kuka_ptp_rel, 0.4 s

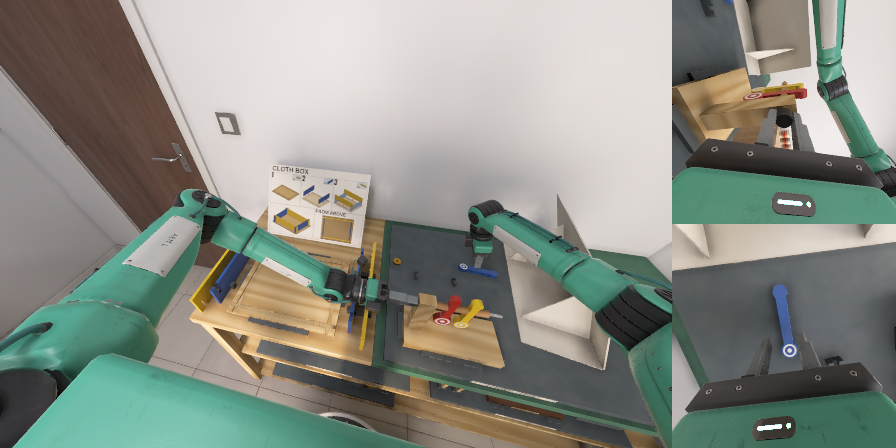R joints 68 32 -79 58 61 -87 -58, 730 -362 80, -2 -26 -97, -100 9 0, 38. L joints 77 25 -123 102 -115 -32 74, 462 -111 173, 1 -100 -3, -31 -3 95, 22. Torso joints 725. Base. Camera 137 17 721, 71 16 -69, 22 -98 0

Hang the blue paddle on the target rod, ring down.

R: PTP_REL {A1 -0.83, A2 -0.18, A3 -0.04, A4 -0.94, A5 -0.32, A6 1.14, A7 -0.41}
L: GRIP(0.4)
